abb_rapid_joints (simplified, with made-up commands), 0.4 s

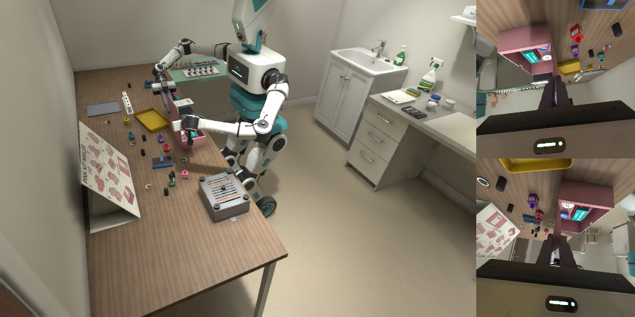R joints 86 58 -96 95 -40 50 -73, 494 -116 157, 7 82 -56, -100 8 0, 17. L joints 68 41 -70 82 -56 65 -68, 510 46 155, -7 -83 -55, 100 -9 0, 6. Torso joints 307. Base. Camera 918 1213 953, -43 -64 -64, -85 52 5
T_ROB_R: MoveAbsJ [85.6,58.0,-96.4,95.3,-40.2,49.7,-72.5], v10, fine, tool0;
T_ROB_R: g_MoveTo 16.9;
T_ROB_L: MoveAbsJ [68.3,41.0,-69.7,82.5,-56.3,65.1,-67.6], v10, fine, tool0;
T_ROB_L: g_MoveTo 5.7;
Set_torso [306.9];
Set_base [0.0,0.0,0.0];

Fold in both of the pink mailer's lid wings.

T_ROB_R: MoveAbsJ [85.3,56.5,-96.1,94.2,-39.9,49.4,-72.2], v20, fine, tool0;
T_ROB_R: g_MoveTo 0.0;
T_ROB_L: MoveAbsJ [68.3,41.0,-70.0,82.5,-56.8,64.8,-67.3], v10, fine, tool0;
T_ROB_L: g_MoveTo 0.0;
